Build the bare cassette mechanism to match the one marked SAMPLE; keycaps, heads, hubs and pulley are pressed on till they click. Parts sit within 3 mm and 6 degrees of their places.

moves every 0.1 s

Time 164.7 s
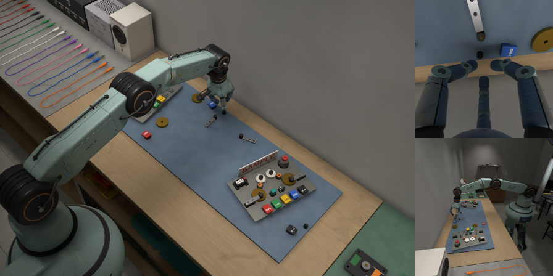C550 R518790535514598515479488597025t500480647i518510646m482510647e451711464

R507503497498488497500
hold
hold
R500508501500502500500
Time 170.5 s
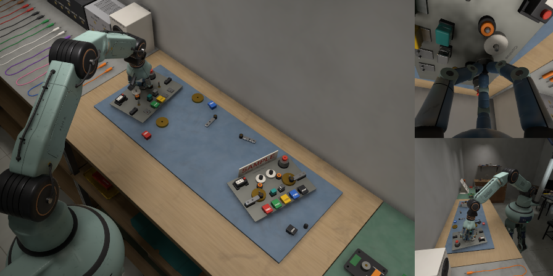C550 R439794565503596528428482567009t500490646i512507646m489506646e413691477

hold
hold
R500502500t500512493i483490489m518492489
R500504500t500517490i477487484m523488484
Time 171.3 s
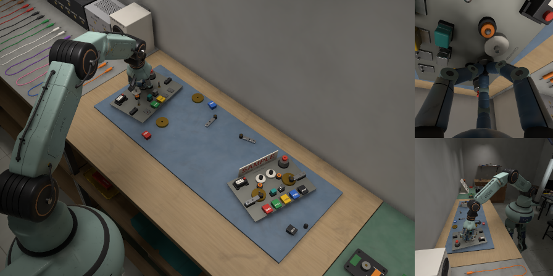C550 R439795565503596529428482567007t500491645i511507645m489506646e413691477

R500514500
R500516500t500517490i478487485m523487484
R500501501499500500500
hold
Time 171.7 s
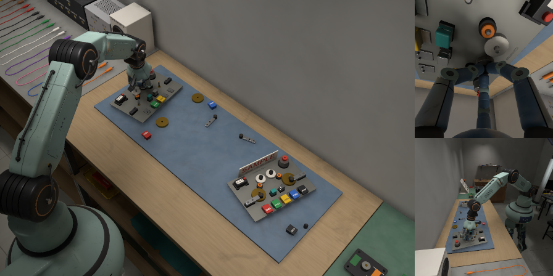C550 R439795565503596529428482567007t500491645i511507645m489506646e413691477

hold
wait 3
R500501501
hold
R500501501
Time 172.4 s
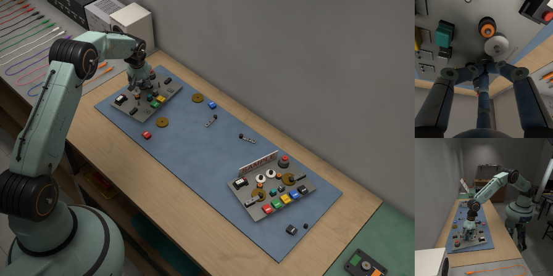C550 R439795565503596529428482567007t500491645i511507645m489506646e412691477

hold
R500500500
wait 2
Rm522487485
Rt500515492i481489488m519489488
Rt500506497i492495496m508495496
Rt500499500i501500500m500501500
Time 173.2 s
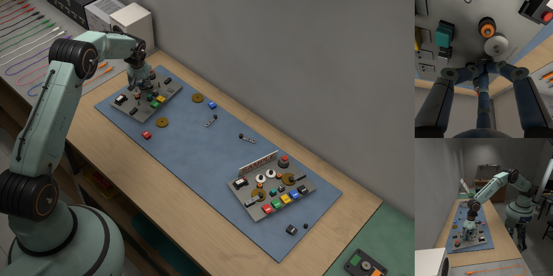C550 R439795565503596529428482567008t500491646i511507646m488506646e412691477

Rt500497500i502501500m498501500
Rt500496500i504502500m496502500
Rt500492500i505503500m495503500
Rt500492500i506503500m495504500
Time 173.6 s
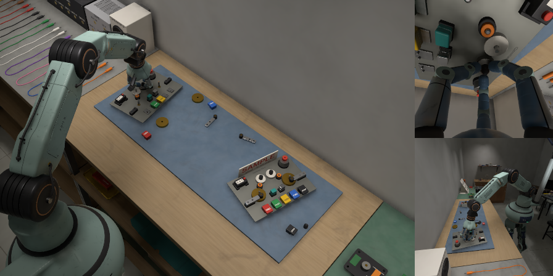C550 R439795565503596529428482567019t500484646i516509646m484509646e412691477

Ri502501500m497502500
Rt500497501i500500501
R500496500
R501489500
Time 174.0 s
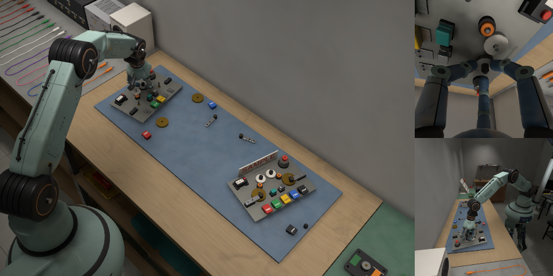C550 R439794565503596529428482567024t500480647i517510647m482510646e412690477

R505476495
R511465488499502501500
R524471474498504502500
R537485460498505502500
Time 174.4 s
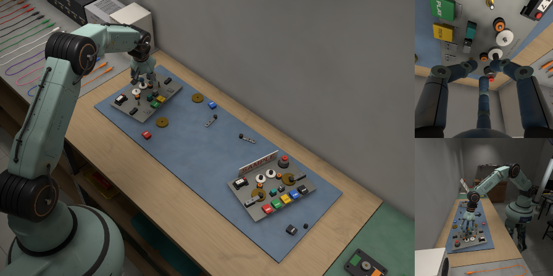C550 R447782557503596527431482570024t500480647i517510647m482510646e414682471

R545495454498506502500
R546498452497507502500
R545500451496507502500
R544500452496508502500
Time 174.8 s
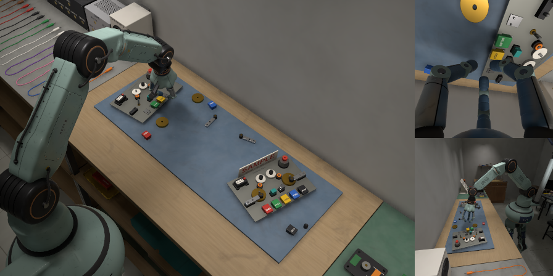C550 R467781536502597524439483577024t500480647i517510647m482510646e423674462

R545500452496509502500
R546500452496509502500
R546500452496509502500
R545500452496510502500
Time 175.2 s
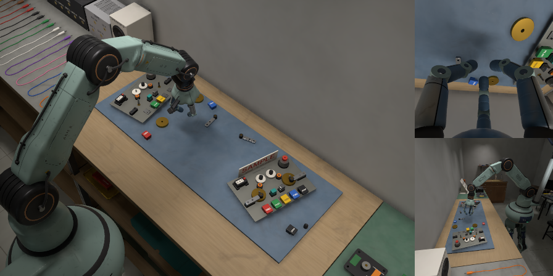C550 R487781515502598518451485586024t500480647i517510647m482510646e433672453

R545500452496510502500
R545500452496510502500
R546500451495510502500
R545500452495510501500
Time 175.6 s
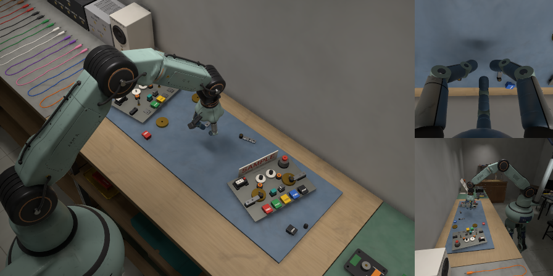C550 R506781493500599512465489593024t500480647i517510647m482510646e444673445

R544500453496510501500
R544500452496510501500
R545501452496510501500
R545501452496509501500
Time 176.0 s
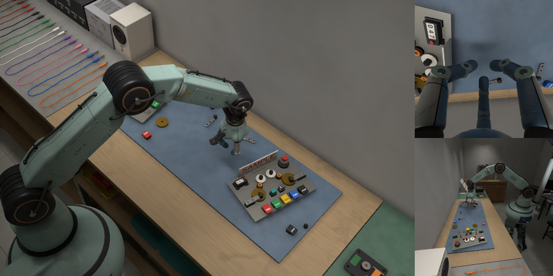C550 R526781472500600507480493598024t500480647i517510647m482510646e455678436

R545500451496508500500
R544500453497508500500
R544500453497508500500
R545501452497507500500
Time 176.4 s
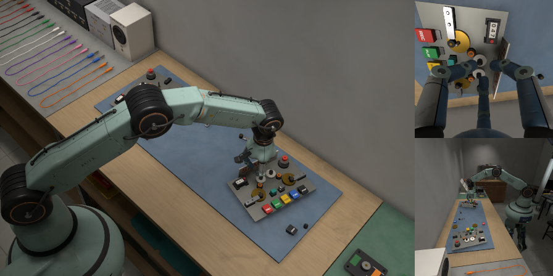C550 R545781451499600502491498600024t500480647i517510647m482510646e467688426

R541504456497506500500
R535508462498505499500
R523513475499503499500
R512516488
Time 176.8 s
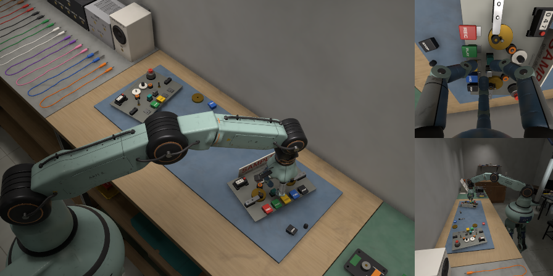C550 R558785437499600500497500600024t500480647i517510647m482510646e476702418

R504512496499501499500
R501505500
hold
hold
hold
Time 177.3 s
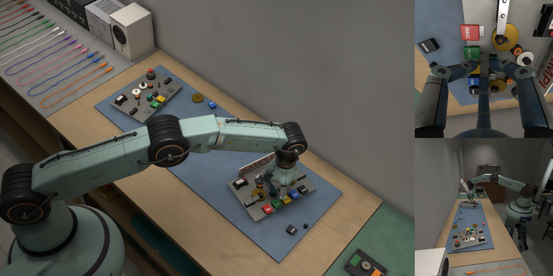C550 R559787437500600499498501600024t500480647i517510647m482510646e477705418

B493500500
B479501499
B463502499
B453502498
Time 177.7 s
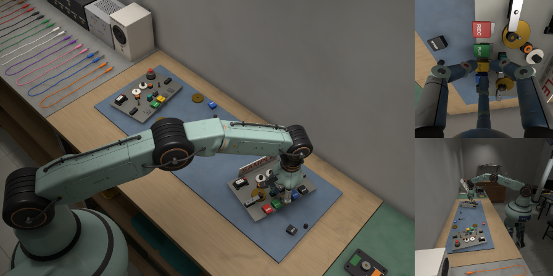C550 R564787431501600499498501600024t500480647i517510647m482510646e482705412

B448503498
B450503498
B460502499
B475501499
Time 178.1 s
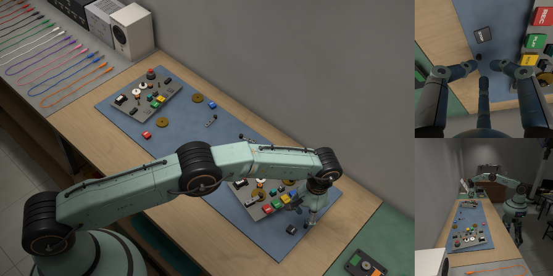C550 R580787414500600500499500600024t500480647i517510647m482510646e497705396

hold
hold
hold
hold
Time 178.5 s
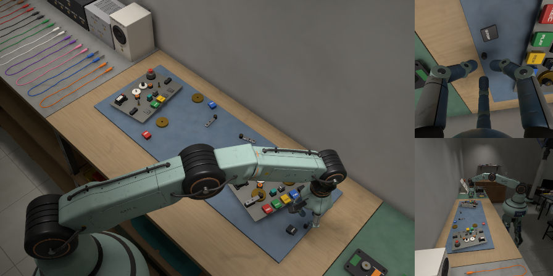C550 R580787413500600499499501600024t500480647i517510647m482510646e498705394

hold
hold
hold
R499511501500501500500
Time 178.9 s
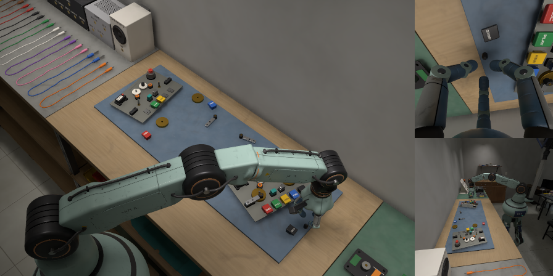C550 R580787413500600499499501600024t500480647i517510647m482510646e498705394

R500522501500503500500
R500527501500503500500
R501525502501502500500
R500519501
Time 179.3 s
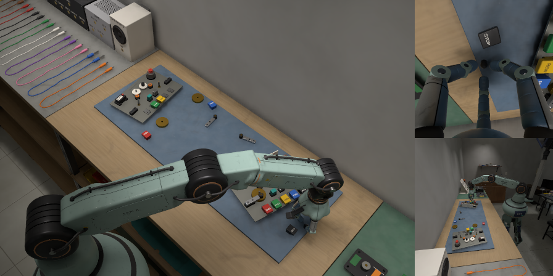C550 R580798413500600500503500600024t500480647i517510647m482510646e499711395

R500511500
hold
R500501500
hold
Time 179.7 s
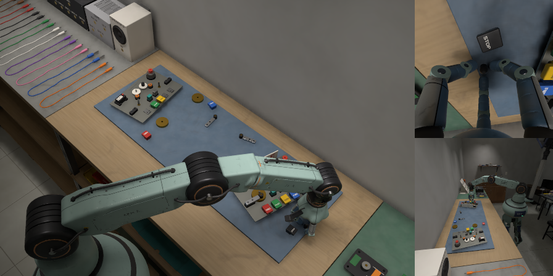C550 R581801413500600500503500600024t500480647i517510647m482510646e500712395

hold
Rt500506500i495497500m504498501
hold
Rt500506500i495497500m504498500
Rt500506500i495497500m505497500
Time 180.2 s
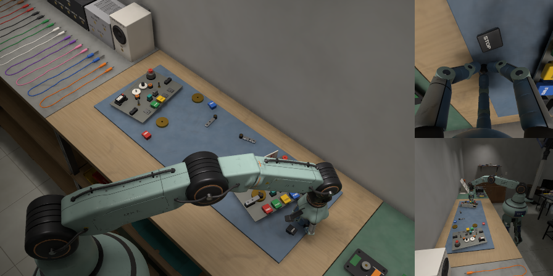C550 R581801413500600500503500600014t500486647i512507647m486508647e500712395

Rt500505500i495497500m505497500
Rt500506500i495497500m505497500
Rt500503498i495497497m504498497
Rt500506496i491495494m508495494
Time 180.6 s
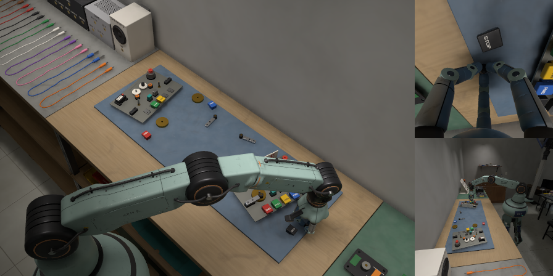C550 R581800413500600500503500600010t500488648i511506648m487507648e500712395

Rt500509494i487493491m512493492
Ri488493493
R500496500
R500490500i490494494
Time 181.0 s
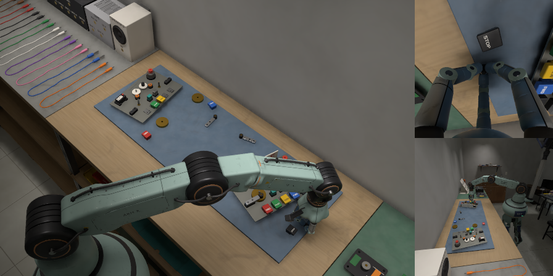C550 R581799413500600500503500600008t500489646i510506647m488507646e500712395

R497478503500499500500
R492464507500497500500
R482460518500494500500
R468468531500491500500
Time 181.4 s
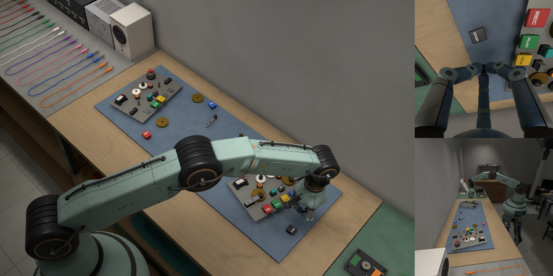C550 R575785419501600501496500600008t500489646i510506647m488507646e496700397

R458480541499489500500
R453490545499488501500
R452497547500486501500
R452500547500485501500
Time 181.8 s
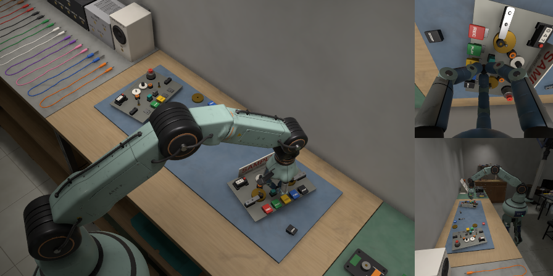C550 R555782438501600500477500597008t500489646i510506647m488507646e484683407

R451500547500484501500
R451500546500484501500
R451500546500483500500
R451500547500483500500
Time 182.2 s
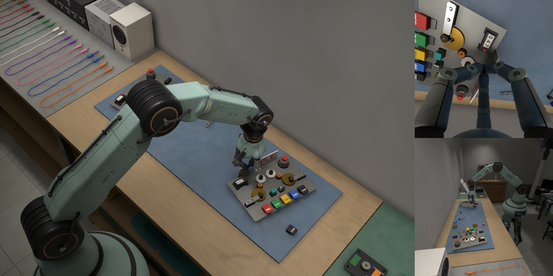C550 R533782458501600500453501588008t500489646i510506647m488507646e471675418

R451500547500483501500
R453500546500483501500
R452500546500483501500
R452499545501484501500
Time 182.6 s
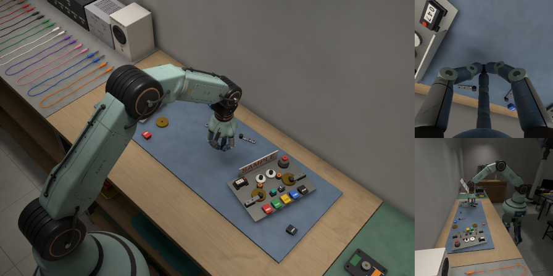C550 R512782478500600499433501574008t500489646i510506647m488507646e460673428

R452500545501484501500
R452501546500485500500
R452501547500486500500
R451500547501487501500
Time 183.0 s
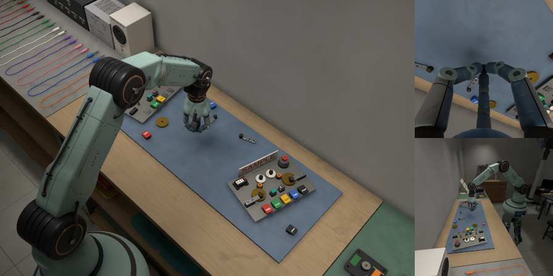C550 R491782498501600499418501557008t500489646i510506647m488507646e449675437

R455501543501489501500
R459503539500491501500
R470508528500494500500
R483513516501496500500
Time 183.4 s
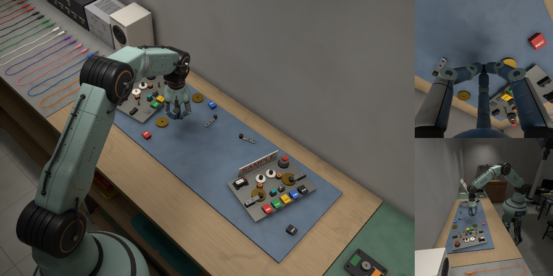C550 R476784513501600499412501547008t500489646i510506647m488507646e441680445

R493512506
R499506502
hold
hold
hold
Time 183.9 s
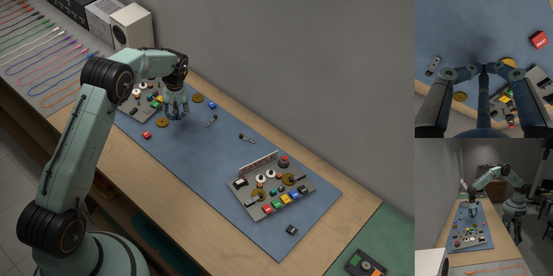C550 R475786514500600500411500546008t500489646i510506647m488507646e441682447

B504500500
B513499500
B525499500
B538498500
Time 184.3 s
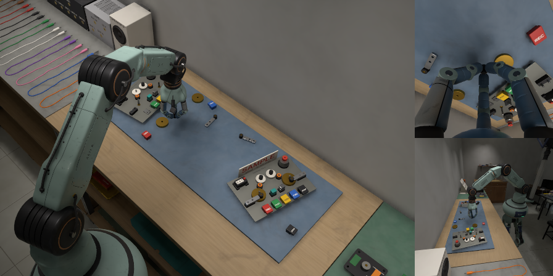C550 R473786516500600500411500546008t500489646i510506647m488507646e437682450

B549498500
B557497500
B562497500
B563497500
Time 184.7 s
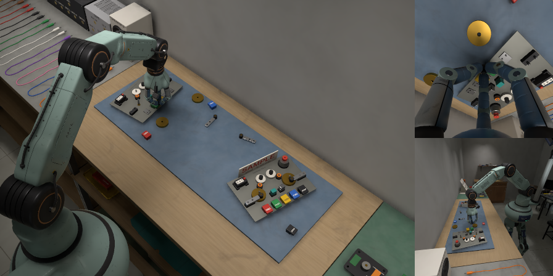C550 R455786535500600500411500546008t500489646i510506647m488507646e421682468

B561498500
B556498500
B550498500
B539498500
